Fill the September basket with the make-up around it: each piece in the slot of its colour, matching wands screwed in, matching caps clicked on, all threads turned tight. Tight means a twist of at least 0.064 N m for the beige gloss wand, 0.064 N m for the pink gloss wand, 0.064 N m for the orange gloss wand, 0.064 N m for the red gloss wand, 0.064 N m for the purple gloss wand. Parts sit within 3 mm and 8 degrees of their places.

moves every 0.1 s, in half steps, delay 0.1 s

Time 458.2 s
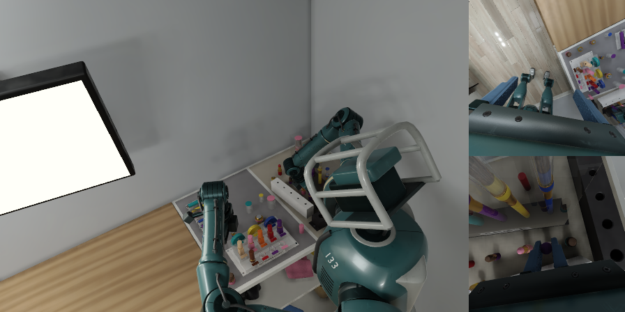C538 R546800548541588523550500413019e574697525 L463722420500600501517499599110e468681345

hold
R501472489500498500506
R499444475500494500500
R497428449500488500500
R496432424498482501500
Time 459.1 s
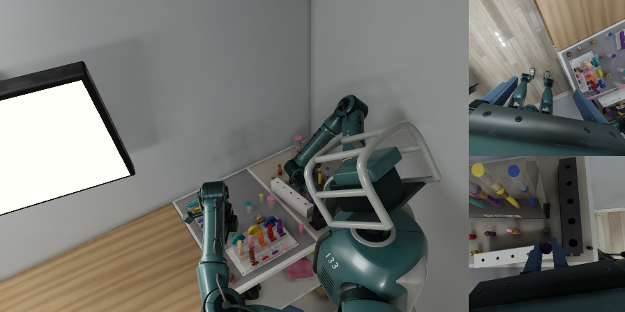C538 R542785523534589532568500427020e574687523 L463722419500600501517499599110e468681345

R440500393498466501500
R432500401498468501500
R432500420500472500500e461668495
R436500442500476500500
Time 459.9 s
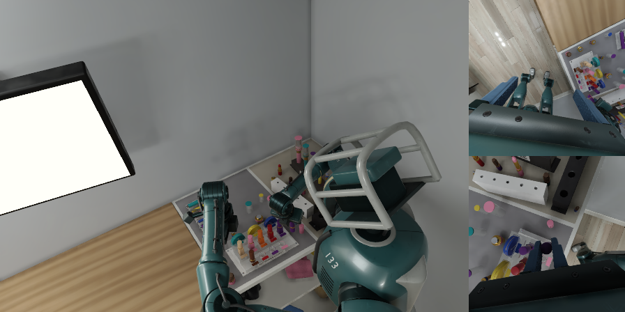C538 R515785491519589542591500458020e554733522 L464722420500600501517499599110e468681345

R433500464500482500500e418500485
R431514467500482500500e428512478
R432530469498482501500
R454544480
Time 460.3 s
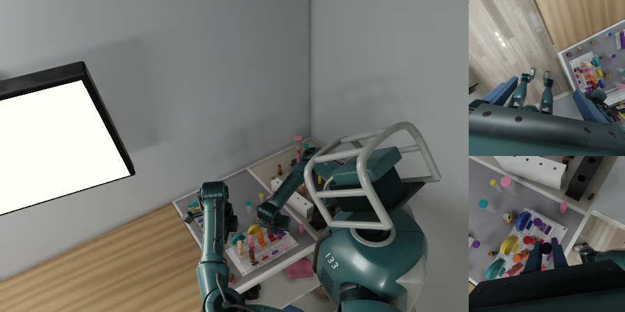C538 R501786484514589544596499471020e538735517 L463722419500600501517499599110e468680345

R481548493501496502500
R498534501
hold
hold
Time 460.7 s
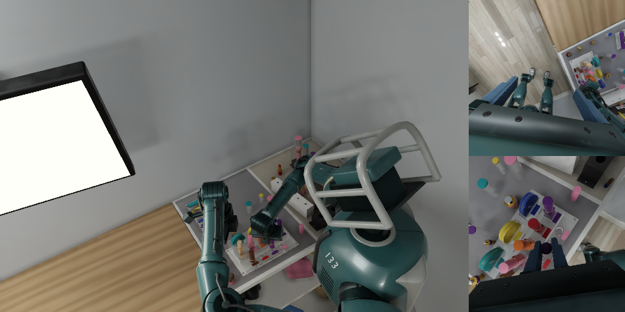C538 R496794482512589544597500474020e537738515 L464722420500600501517499599110e468680345

hold
hold
R500504500
R499508498
R499508498
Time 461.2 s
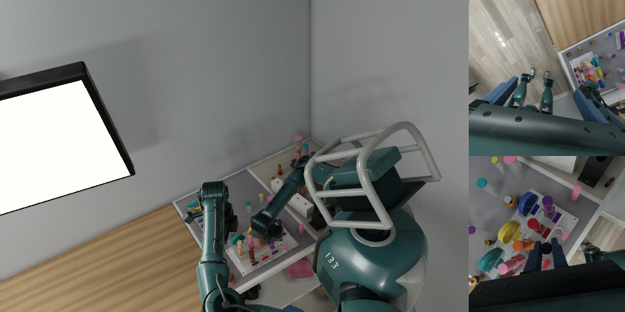C538 R496795482512589544597500474020e537739515 L463722420500600501517499599110e468680345

R500508500
R500514500
R502518499
R501520498
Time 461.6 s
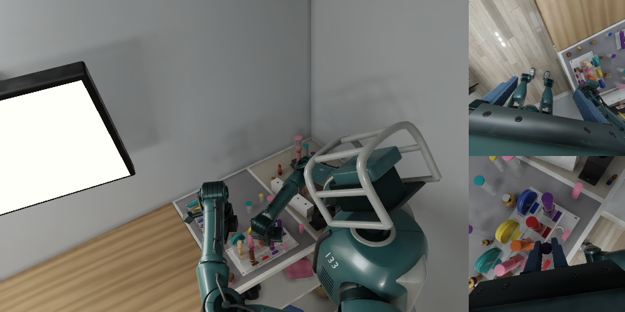C538 R496797482512589544597500474020e537740515 L463722420500600501517499599110e468680345

R499522498
R500518500
R500512500
hold
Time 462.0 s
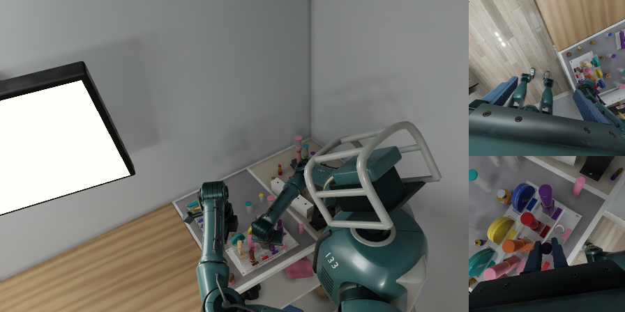C538 R496801482512589544597500474020e538741514 L463722420500600501517499599110e468680345

hold
hold
R500502500498500501510
R500502500498500501507
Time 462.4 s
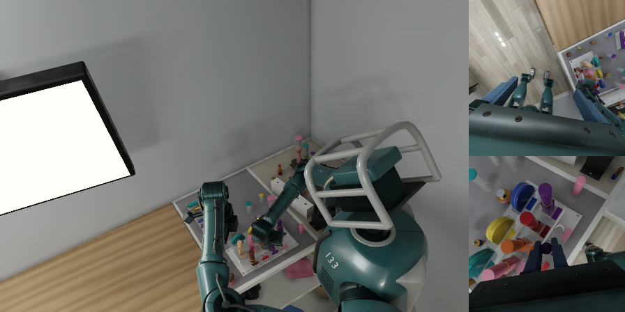C538 R496801482512589545597500474020e538741514 L464722419500600501517499599110e468680345

hold
hold
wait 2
R500472500
R501440502
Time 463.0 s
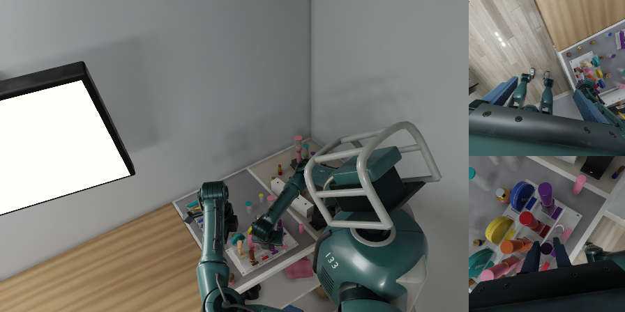C538 R496801482512589544597500474027e538740514 L463722420500600501517499599110e468680345

R509418508501498502500
R525414520500494500507e519452530
R555442544500488500500e559434543
R582476565500482500500
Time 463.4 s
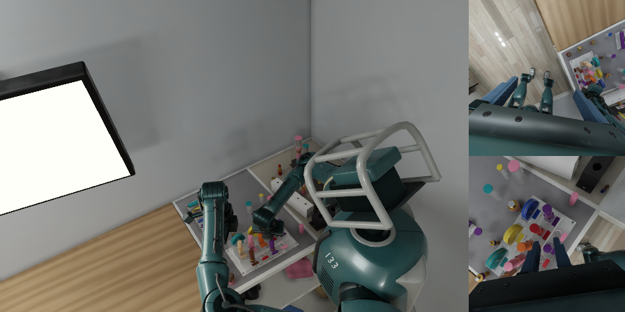C538 R500785485510589544597501477033e544731521 L463722419500600501517499599110e468681345

R596502573500478500500
R592518570500478500500
R579548562500482500500
R568574550499484498500
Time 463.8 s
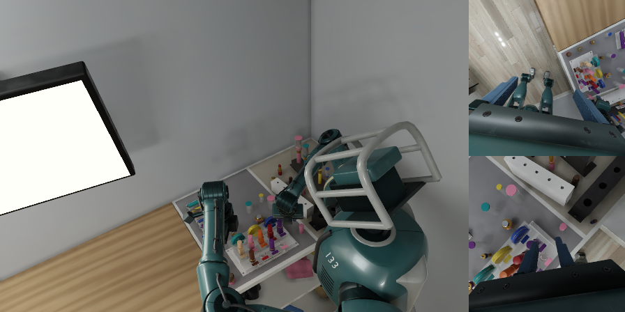C538 R519786499502589545600501492034e569712526 L464722420500600501517499599110e468681345

R544576535501490498500
R524560518500494500500
R510532505
R502510501
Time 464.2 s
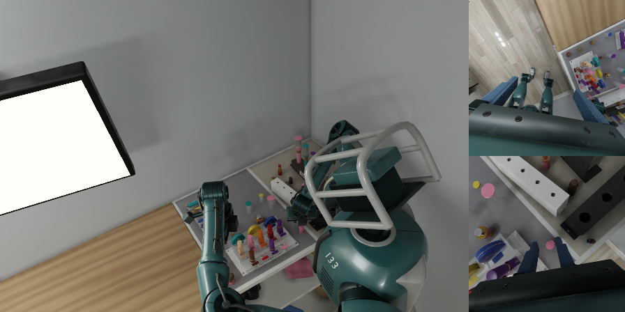C538 R528800505500589545600500500034e572711526 L463722420500600501517499599110e468681345

hold
hold
hold
R502508499
R501516498502500499500
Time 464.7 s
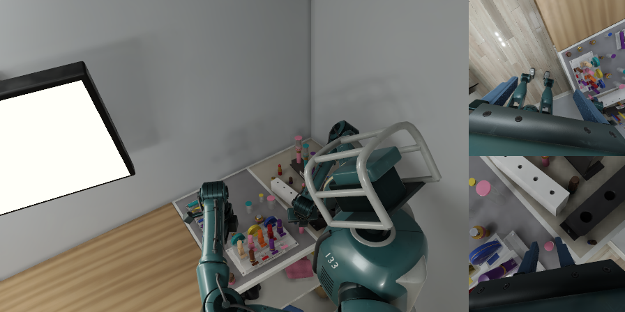C538 R528801505500589545600501499034e571711526 L463722420500600501517499599110e468681345

R501522498
R502524499500500500497
R502526499
R499526498500500500500
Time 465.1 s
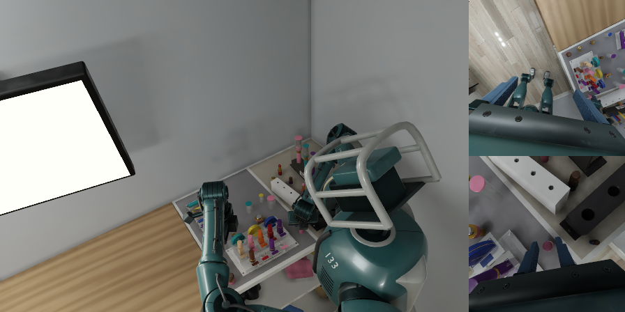C538 R528806505500589546600500499031e570715526 L463722420500600501517499599110e468681345

R500522500500500500497
R500518500
R500510500500500500497
hold
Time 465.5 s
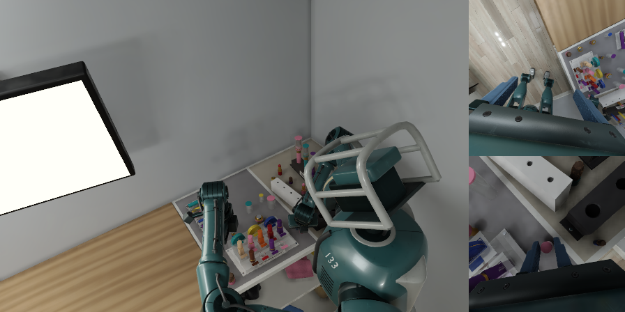C538 R528810505500589546600500500025e568718525 L463722420500600501517499599110e468681345

R500500500500500500497
hold
R500500500500500500497
hold
R501494504500502500497
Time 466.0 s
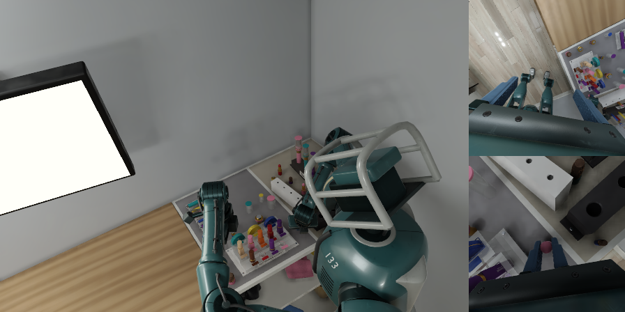C538 R528810505500589546600500500020e568718525 L463722420500600501517499599110e468681345

R503474516498508501500
R506452532498516499500
R509432551496526499500
R512426567496536501500
